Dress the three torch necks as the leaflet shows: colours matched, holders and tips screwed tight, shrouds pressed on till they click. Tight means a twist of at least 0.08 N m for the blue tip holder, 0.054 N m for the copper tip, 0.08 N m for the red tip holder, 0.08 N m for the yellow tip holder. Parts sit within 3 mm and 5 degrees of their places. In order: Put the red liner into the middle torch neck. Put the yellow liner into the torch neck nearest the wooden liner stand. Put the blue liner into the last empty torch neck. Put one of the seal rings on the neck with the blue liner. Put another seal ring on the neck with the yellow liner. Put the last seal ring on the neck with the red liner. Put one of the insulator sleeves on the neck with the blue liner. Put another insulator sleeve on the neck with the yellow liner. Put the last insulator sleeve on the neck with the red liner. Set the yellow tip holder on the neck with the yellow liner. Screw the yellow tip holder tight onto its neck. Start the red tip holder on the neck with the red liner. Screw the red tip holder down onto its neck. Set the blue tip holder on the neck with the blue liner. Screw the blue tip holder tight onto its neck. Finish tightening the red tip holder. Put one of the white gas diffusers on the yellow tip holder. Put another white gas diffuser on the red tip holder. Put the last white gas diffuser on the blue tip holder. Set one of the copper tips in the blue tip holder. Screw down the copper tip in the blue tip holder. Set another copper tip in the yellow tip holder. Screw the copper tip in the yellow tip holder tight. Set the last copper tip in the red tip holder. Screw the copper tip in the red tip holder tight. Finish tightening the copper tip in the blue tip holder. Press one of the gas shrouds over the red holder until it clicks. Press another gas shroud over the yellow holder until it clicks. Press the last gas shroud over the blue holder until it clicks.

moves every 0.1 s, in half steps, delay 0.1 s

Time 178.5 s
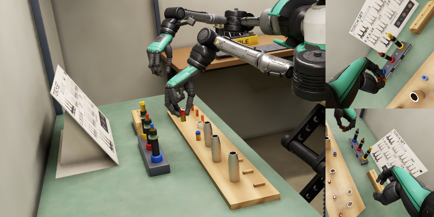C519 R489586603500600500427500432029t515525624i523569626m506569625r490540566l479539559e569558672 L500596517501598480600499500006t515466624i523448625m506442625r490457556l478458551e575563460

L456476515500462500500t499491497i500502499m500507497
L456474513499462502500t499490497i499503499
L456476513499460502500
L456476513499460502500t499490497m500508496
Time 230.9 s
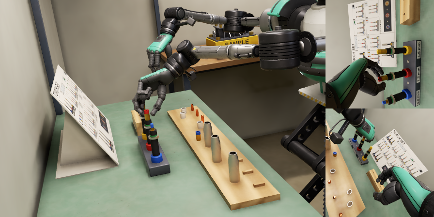C519 R489586604500600500427500432029t515525624i523569626m506569625r490540566l479539559e569558672 L475597526475571434594500465023t515472624i524435626m506434625r490460566l479461560e563552484

L497496503500462500500
L495496502500464500500
L497498501499474502500e495514547
L500500500499488502500
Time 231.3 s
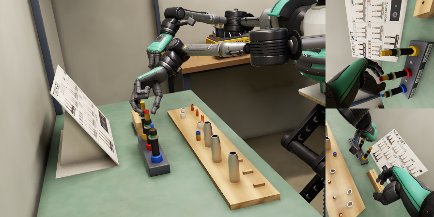C519 R489586604500600500427500432029t515525624i523569626m506569625r490540566l479539559e569558672 L475596527495571430600500492023t515472624i524435626m506434625r490460566l479461560e561553498

hold
hold
L500498500498500499500
hold
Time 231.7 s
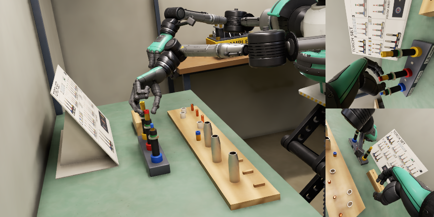C519 R489586603500600500427500432029t515525624i523569626m506569625r490540566l479539559e569558672 L475596526498571429600500497023t515472624i524435626m506434625r490460566l479461560e561555500

hold
L498504499t500498500i500502500m500502500
L499506497502502501500t501496499i499503499m500503499l500500499
Lt500499501i500503500m500502500l501500500
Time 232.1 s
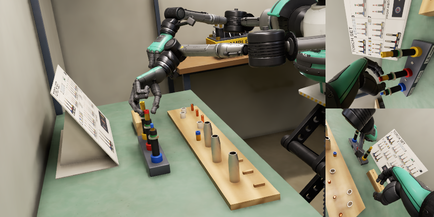C519 R489586604500600500427500432029t515525624i523569626m506569625r490540566l479539559e569558672 L475596527498570429600500498022t515471624i524435626m506435626r490460566l479461560e561555501

Lt500497500i500505500m500505500
L499500502
Lt500495500i500506500m500505500
Li500506500m500505500
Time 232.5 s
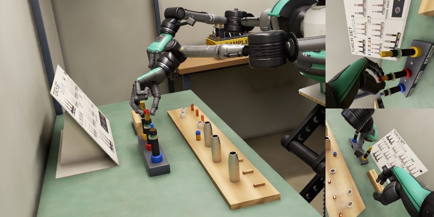C519 R489586604500600500427500432029t515525624i523569626m506569625r490540566l479539559e569558672 L475597526498571429600500497014t515468624i524440626m506440625r490460566l479461560e561555500

Lt500501500i500501500m500503500
Lt501487496i498507497m500506497r500500499l500500499
Lt503474489i497513494m499512493r500500497l500500497
Lt504466484i496517492m499516491
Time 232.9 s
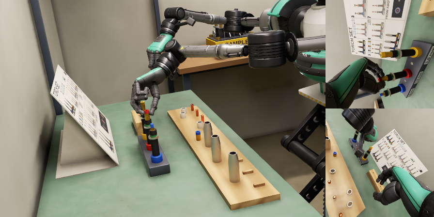C519 R489586604500600500427500432029t515525624i523569626m506569625r490540566l479539559e569558672 L474597526498571429600500497010t515467624i524442626m506442626r490460565l479461559e561555500

L503500499500502500500r500500497l500500497
L503500499500516500500i497518492m499516491r500500497l500500498
L504498500500530500500l501500498
L507498498500538500500r500500497l501499498
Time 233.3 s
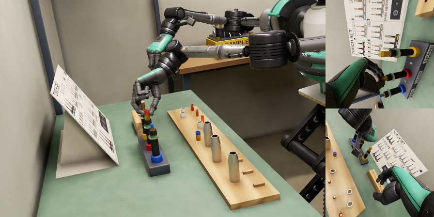C519 R489586604500600500427500432029t515525624i523569626m506569625r490540566l479539559e569558672 L475597527492571430599500489007t516465624i523443625m506442625r491460561l479461556e561555498

L506500496500540500500t503468485i497515494m500517491l500499498
L504500495500540500500m500517490r500499497l500500498
L505500493500540500500t502469485l500500498
L503500493500542500500i496512494m501519489
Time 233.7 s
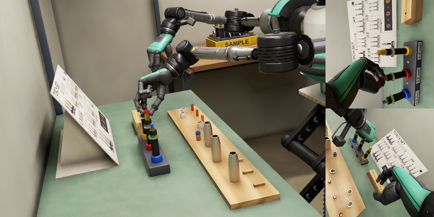C519 R489586604500600500427500432029t515525624i523569626m506569625r490540566l479539559e569558672 L475597527473571435592500462004t517463623i525447624m501442626r491460558l479460553e563555484

L501500492500542500500t501472486r499499499
L499500491500540500500t500473487i495513494m504519488r499499499l500499499
L499502491500536500500
L497500490500524500500t497476488i497510496m499520488r500499499
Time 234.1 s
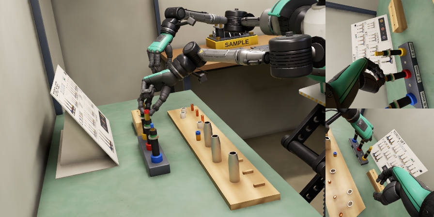C519 R489586604500600500427500432029t515525624i523569626m506569625r490540566l479539559e569558672 L476597527455571446577500436000t519460622i523448624m506442626r490459557l479459552e567555472

hold
L493500489
Lt496474487r500499499l500499499
L498500499500500500500
hold
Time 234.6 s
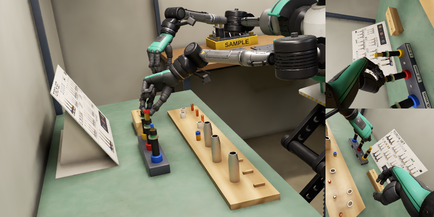C519 R489586604499600500427500432029t515525624i523569626m506569625r490540566l479539559e569558672 L476597527451571450572500430000t519460622i523450623m507443625r490458556l478458551e569555469

Lt496474487i499506497
L498498495i498510495m498519489
L500500500500500500500
hold
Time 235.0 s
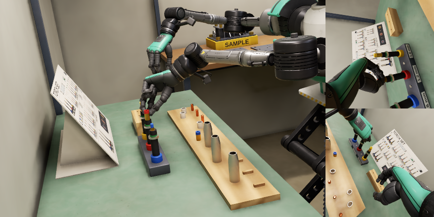C519 R489586604500600500427500432029t515525624i523569626m506569625r490540566l479539559e569558672 L477597528451571450571500430000t517460622i523452623m506443625r490457555l478458551e569555469

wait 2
L500500500t498475487i497508496
Lt498474487m499520489
Lt498475487i498507496
hold
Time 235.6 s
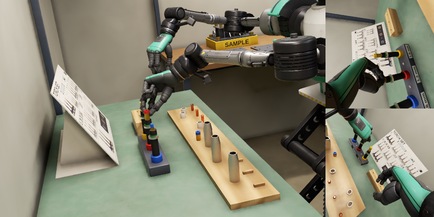C519 R489586604500600500427500432029t515525624i523569626m506569625r490540566l479539559e569558672 L477598528451572450571500430000t515461622i523453622m507444624r490457555l478458551e569556469

Lt504472485m498516492
Lt504473486
L493496489499502502500t503479490i498502499m499511494r500500502l500501501
L488494481499504502500t502496498i500491502m504502498r500501504l501503503
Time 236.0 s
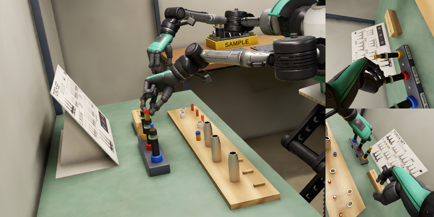C519 R489586604500600500427500432029t515525624i523569626m506569625r490540566l479539559e569558672 L477598529451572450571500429000t514459622i524454621m501445624r490457555l478458551e569556469

L486494475t499513502i502483503m503492500r500502508l501502507
L486498480499500502500t497516503i501484503m501489501r500502505l501502507
Lt494518503i500488502m501490501
Lt497511502m501494501r500500502
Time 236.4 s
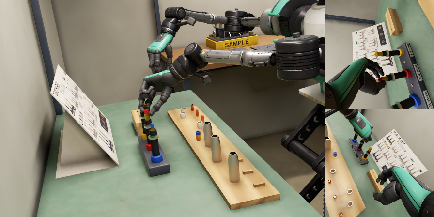C519 R489586604499600500427500432029t515525624i523569626m506569625r490540566l479539559e569558672 L475597526449571451570500428019t515470624i525437625m506437625r490459563l479461558e570555468

Lt500502500m500499500l500500502
Lt501498500m500501500r500500502l500500501
L504498501t501496500i500501500r500500502
L504498501
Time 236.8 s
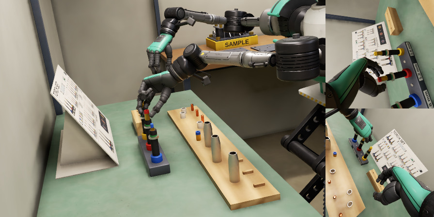C519 R489586604500600500427500432029t515525624i523569626m506569625r490540566l479539559e569558672 L475597526449571451570500428026t514474624i524433625m506434625r490459565l479461560e570556468

Lt501498500
L499498502
hold
hold
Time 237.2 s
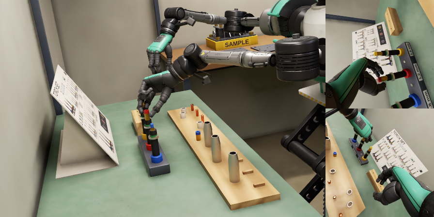C519 R489586604500600500427500432029t515525624i523569626m506569625r490540566l479539559e569558672 L475597526449571451570500428023t515472624i524434625m506434625r490459566l479461560e570556468

L500484500
L503470499
L504458500503498499500
L507458503508494495500
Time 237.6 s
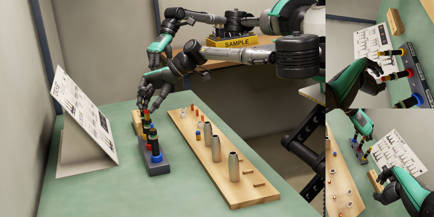C519 R489586604500600500427500432029t515525624i523569626m506569625r490540566l479539559e569558672 L476593526449571451570500428023t515472624i524434625m506434625r490459566l479461560e570554468

L517472506516490491500
L528494511522484487500
L538508512525482484500
L544514514526482482500e505504491
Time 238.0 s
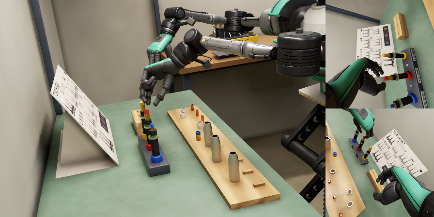C519 R489586604500600500427500432029t515525624i523569626m506569625r490540566l479539559e569558672 L480589528459580456576504435023t515472624i524434625m506434625r490459566l479461560e570553467

L546518515526482482500
L546518515525480484500
L547522516526480482500
L546522515526482482500
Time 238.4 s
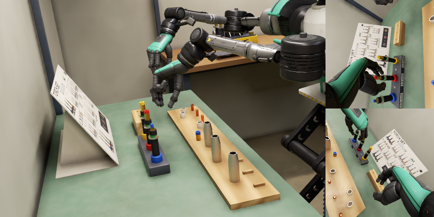C519 R489586604500600500427500432029t515525624i523569626m506569625r490540566l479539559e569558672 L491594532474591469584505447023t515472624i524434625m506434625r490459566l479461560e572555465

L546524515528482483500
L546526513527482485500
L548534514525482484500
L546544515525482484500e513524483
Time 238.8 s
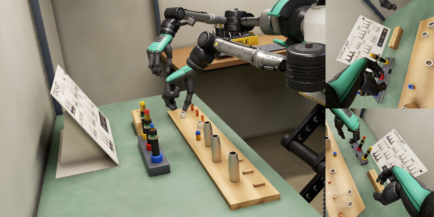C519 R489586604500600500427500432029t515525624i523569626m506569625r490540566l479539559e569558672 L501599536488598485591505459023t515472624i524434625m506434625r490459566l479461560e574560462

L544562514523484485500
L538574512518488487500
L529562509512494492500
L519542505
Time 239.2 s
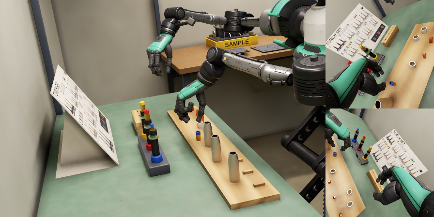C519 R489586604500600500427500432029t515525624i523569626m506569625r490540566l479539559e569558672 L510613539499600499595501469023t515472624i524434625m506434625r490459566l479461560e577567458

L511520504
L505508504
hold
hold
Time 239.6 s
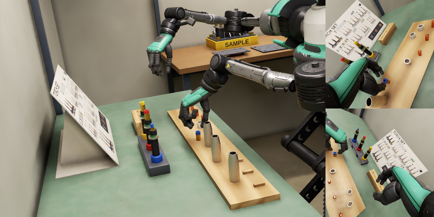C519 R489586604500600500427500432029t515525624i523569626m506569625r490540566l479539559e569558672 L512617540500600500595500469023t515472624i524434625m506434625r490459566l479461560e578570458

hold
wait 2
L497500497
L498500495
hold
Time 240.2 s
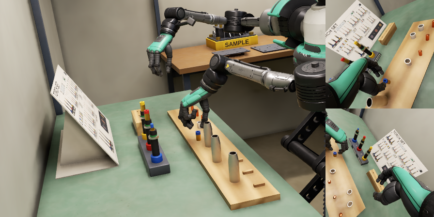C519 R489586604500600500427500432029t515525624i523569626m506569625r490540566l479539559e569558672 L511617539500600500595500469023t515472624i524434625m506434625r490459566l479461560e578570458

hold
hold
L504512501500498500500i499501500
L507526503t500495499i499503499m500502499l500500499
L506532502t500498500i500502500m500502500l501500500
